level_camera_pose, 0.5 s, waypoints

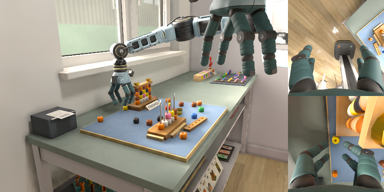R -106 273 940, 1 100 -1, 85 -1 -53, 34, tips 19 -25 131, 19 25 131, -19 24 131, -19 -25 131. L 153 48 387, 0 100 0, -23 0 97, 112, tips 19 66 131, 19 -66 131, -19 -66 131, -19 66 131. Base. Camera 337, -1 26 97, 100 4 0
R474568485501600499585499447034t500500500i500500500m500500500r500500500 L538512347500600500477500597112t500500500i500500500m500500500r500500500 B500500500

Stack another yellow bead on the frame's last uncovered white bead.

R474573485500600500585500447034i500501500
